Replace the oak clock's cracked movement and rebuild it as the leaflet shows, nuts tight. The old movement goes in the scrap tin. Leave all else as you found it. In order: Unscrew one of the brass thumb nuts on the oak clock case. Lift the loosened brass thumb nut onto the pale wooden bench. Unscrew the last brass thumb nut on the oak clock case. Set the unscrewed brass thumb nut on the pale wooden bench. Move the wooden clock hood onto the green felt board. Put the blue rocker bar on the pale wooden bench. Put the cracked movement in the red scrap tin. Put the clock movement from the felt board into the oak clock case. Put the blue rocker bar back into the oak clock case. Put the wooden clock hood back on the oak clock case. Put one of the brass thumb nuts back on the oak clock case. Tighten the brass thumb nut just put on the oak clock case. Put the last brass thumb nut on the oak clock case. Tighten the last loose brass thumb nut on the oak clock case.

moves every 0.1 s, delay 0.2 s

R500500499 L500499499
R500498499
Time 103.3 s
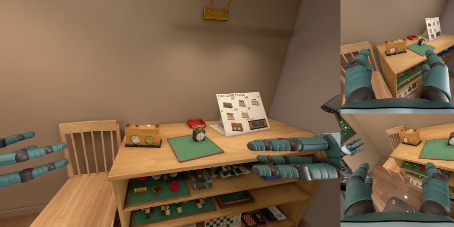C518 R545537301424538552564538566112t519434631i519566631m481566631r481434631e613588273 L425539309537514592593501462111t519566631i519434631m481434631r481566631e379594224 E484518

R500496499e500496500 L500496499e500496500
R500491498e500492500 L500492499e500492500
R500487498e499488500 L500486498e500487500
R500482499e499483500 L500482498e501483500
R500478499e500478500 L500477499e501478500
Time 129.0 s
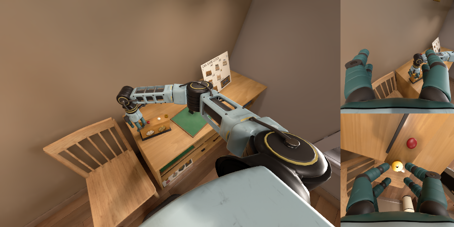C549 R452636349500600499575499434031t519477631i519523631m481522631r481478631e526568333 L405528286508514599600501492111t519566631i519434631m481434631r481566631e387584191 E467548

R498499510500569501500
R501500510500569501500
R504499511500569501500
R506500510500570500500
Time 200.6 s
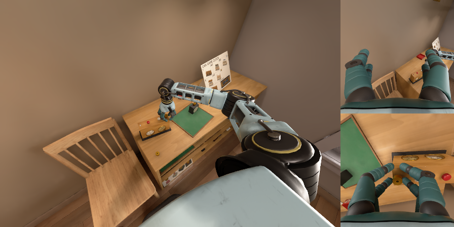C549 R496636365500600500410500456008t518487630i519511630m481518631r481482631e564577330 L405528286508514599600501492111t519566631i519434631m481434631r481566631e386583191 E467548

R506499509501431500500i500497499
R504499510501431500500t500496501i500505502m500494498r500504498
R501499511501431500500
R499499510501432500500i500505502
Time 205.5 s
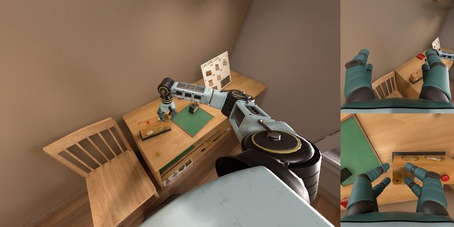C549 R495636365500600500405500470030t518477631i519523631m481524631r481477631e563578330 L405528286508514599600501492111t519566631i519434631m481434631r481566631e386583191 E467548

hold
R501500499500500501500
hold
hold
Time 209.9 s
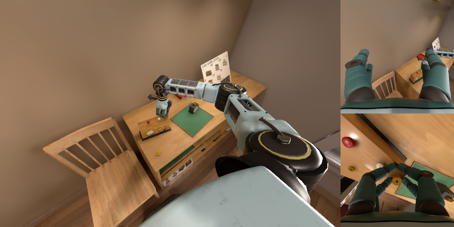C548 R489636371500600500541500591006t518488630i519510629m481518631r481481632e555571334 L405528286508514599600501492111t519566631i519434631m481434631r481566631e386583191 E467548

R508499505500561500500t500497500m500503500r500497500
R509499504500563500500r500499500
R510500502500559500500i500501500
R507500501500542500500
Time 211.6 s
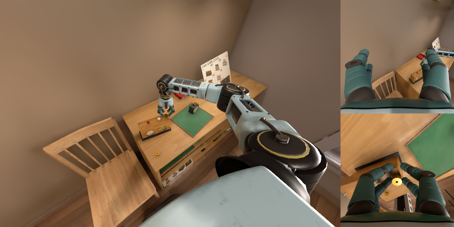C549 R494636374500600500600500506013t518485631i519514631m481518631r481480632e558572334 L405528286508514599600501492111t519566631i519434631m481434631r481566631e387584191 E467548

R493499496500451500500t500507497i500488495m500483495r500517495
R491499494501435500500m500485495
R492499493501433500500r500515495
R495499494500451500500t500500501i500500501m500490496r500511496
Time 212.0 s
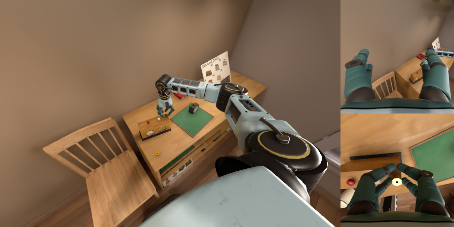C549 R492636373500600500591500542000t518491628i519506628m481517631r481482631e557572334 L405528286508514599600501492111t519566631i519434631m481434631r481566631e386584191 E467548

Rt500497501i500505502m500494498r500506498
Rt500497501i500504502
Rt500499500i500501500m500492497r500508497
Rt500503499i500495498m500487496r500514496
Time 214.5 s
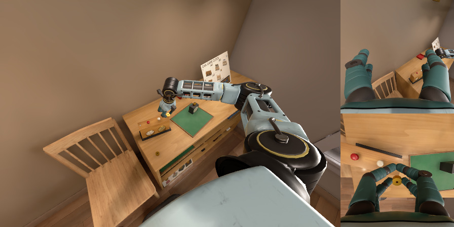C548 R495628367487596526582496557000t518492629i519504627m481516631r481482631e572568330 L405528286508514599600501492111t519566631i519434631m481434631r481566631e386584191 E467548

R525520472496549521500t500501499i500498499m500489496r500511496
R525521472492549520500t500505499i500493497m500485495r500515495
R523521472488549517500t500505499
R522521473484550515500t500503499r500515495
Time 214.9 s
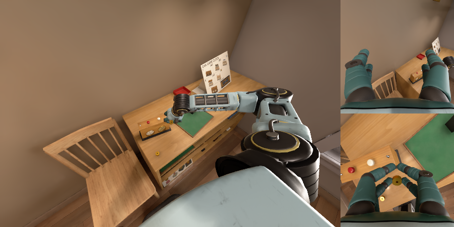C548 R503634358481591537598519502001t518490629i519507629m481517631r481482631e585568323 L405528286508514599600501492111t519566631i519434631m481434631r481566631e386584191 E467548

R519521475481550511500t500499500i500500499m500490497r500511497
R517521477478550508500t500497501i500504501m500494498r500506498
R515521479477548503500t500497501i500504502e494505504
R513523481476544499500t500499500i500501501m500492497r500508497
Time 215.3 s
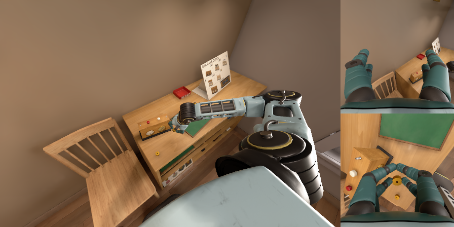C548 R510641349485594530577530443000t518491629i519505628m481517632r481482631e590567319 L405528286508514599600501492111t519566631i519434631m481434631r481566631e386584191 E467548

R510530484478530495500t500503498i500495498m500487495r500514495
R507539487481515492500t500505498i500493497m500485494r500515495
R504541492487504494500
R502538496
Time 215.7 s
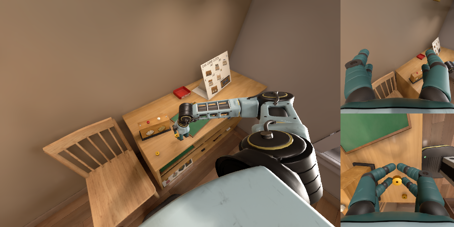C548 R514651342496600508541509409000t518490629i519506628m481517631r481482631e587570321 L405528286508514599600501492111t519566631i519434631m481434631r481566631e386583191 E467548

R501528498t500497501i500504501m500494498r500506498
R501518498
R501508498501500500500t500497501
Rt500501499i500498499m500489496r500511496
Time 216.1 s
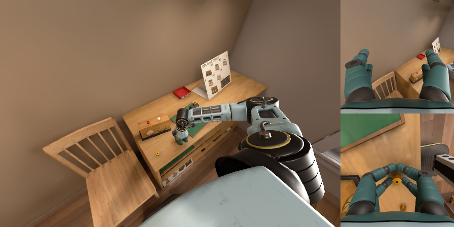C549 R515663341500600499540499408000t518491629i519506628m481517631r481482631e582576322 L405528286508514599600501492111t519566631i519434631m481434631r481566631e386583191 E467548

R500500500t500505498i500493497m500485494r500515494
hold
Rt500503499i500495498r500515495
Rt500499501i500500501m500490497r500511497
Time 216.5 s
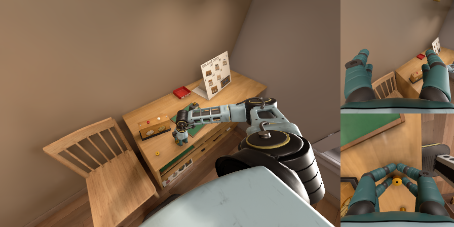C548 R515665341501600500540500408000t518491628i519505627m481517631r481482631e581577322 L405528286508514599600501492111t519566631i519434631m481434631r481566631e386583191 E467548

Rt500497502i500504502m500494498r500506499
hold
Rt500499500i500501500m500492497r500508497
R500500500t500503498i500495498m500487495r500514495
Rt500505498i500493497m500485495r500515495
Rr500515495
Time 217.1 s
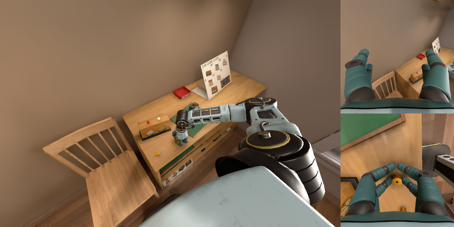C548 R515664341501600500540500408002t518489630i519507629m481517631r481482631e581577322 L405528286508514599600501492111t519566631i519434631m481434631r481566631e386583191 E467548

Ri500496498
Rt500497501i500504501m500494498r500506498
Rt500494502i500508502m500497499r500503499
R500499499t500482503i500520504m500509500r500491500
R500498499t500471502i500532503m500522500r500478500
R500496499t500470501i500533502m500526500r500474500
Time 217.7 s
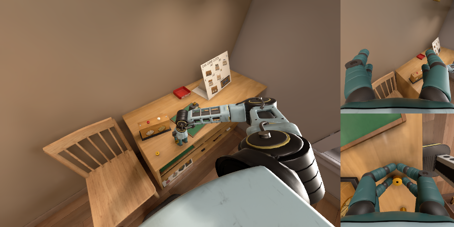C548 R515664341501600500540500408001t518489630i519507629m481518631r481482631e581577322 L405528286508514599600501492111t519566631i519434631m481434631r481566631e386583191 E467548

R501490499i500524500
R501481499t500490499
R498469501503500502500
R492458502509498505500
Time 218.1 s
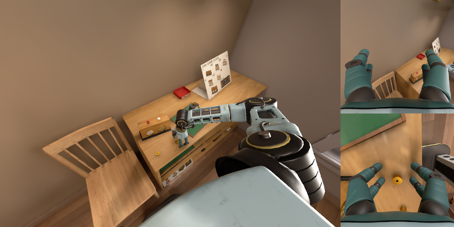C549 R515663341501600500540500408064t518459632i519539632m481540632r481460632e582577322 L405528286508514599600501492111t519566631i519434631m481434631r481566631e386583191 E467548

R483453506516498506500
R473455510520498503500
R463460514520499498500
R455464519518500495500
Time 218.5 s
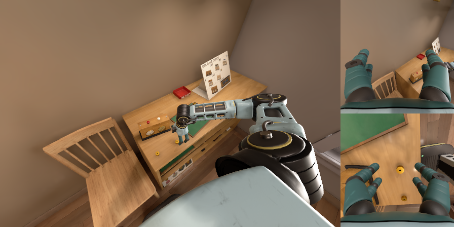C549 R512651342496600509541510409072t518455631i519544631m481544631r481456631e585572321 L405528286508514599600501492111t519566631i519434631m481434631r481566631e386583191 E467548

R452467521513502492500
R451468522507503489500e434510523
R450468523501504485500
R449467523495505482500
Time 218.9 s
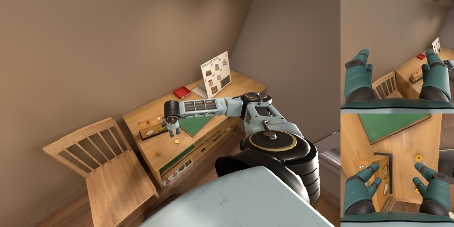C548 R499638349500596530542527413072t518455631i519544631m481544631r481456631e574576327 L405528286508514599600501492111t519566631i519434631m481434631r481566631e386583191 E467548

R452474522491505480500e411488511
R457485519488504480500e413481503
R468497514490503484500
R481507508494502491500
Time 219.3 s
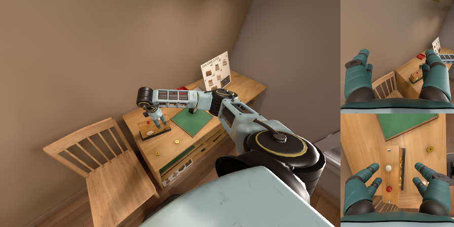C549 R482628357521595525541514410072t518455631i519544631m481544631r481456631e546576334 L405528286507514599600501492111t519566631i519434631m481434631r481566631e386583191 E467548

R493512503
R500511501
hold
hold
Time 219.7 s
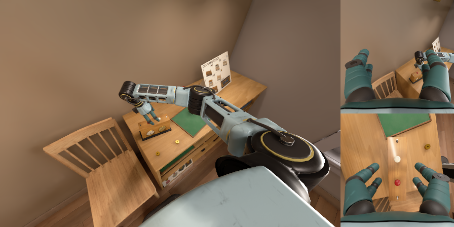C549 R474629361536592514540499408072t518455631i519544631m481544631r481456631e528573332 L405529286508514599600501492111t519566631i519434631m481434631r481566631e387584191 E467548

hold
hold
hold
hold
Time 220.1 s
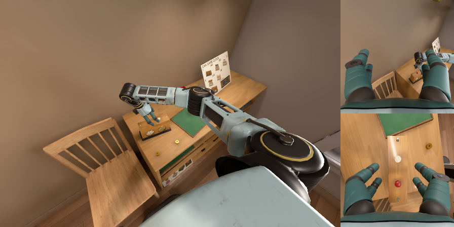C549 R474630361535592515540500408072t518455631i519544631m481544631r481456631e528573332 L405528286508514599600501492111t519566631i519434631m481434631r481566631e387584191 E467548

hold
hold
R502500499
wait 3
R502508499
R502517500
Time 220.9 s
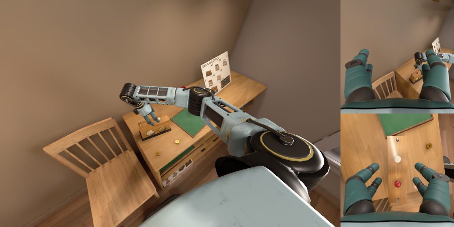C549 R474631361535593515540500408072t518455631i519544631m481544631r481456631e528573332 L405528286508514599600501492111t519566631i519434631m481434631r481566631e387584191 E467548

R502524500
R502525500500500501500
R502523499
R501519499
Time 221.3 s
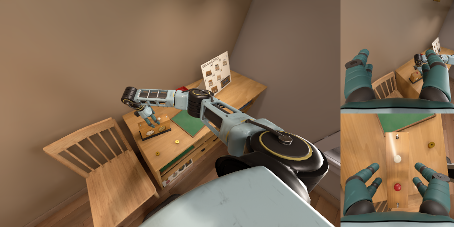C549 R474636361535592515540500408072t518455631i519544631m481544631r481456631e528575331 L405528286508514599600501492111t519566631i519434631m481434631r481566631e387584191 E467548

R501512499
R501506499
R501502499
hold
